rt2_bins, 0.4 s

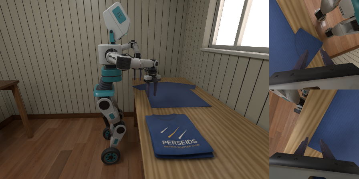R 350 -369 84, 0 0 -100, 98 21 0, 52. L 327 90 90, 0 0 -100, -92 40 0, 53. Base. Camera 33 -1338 507, 17 92 -35, 98 -18 0

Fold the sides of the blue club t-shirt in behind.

0 133 109 102 128 128 89 165 117 126 99 129 128 162 165 128 128 128
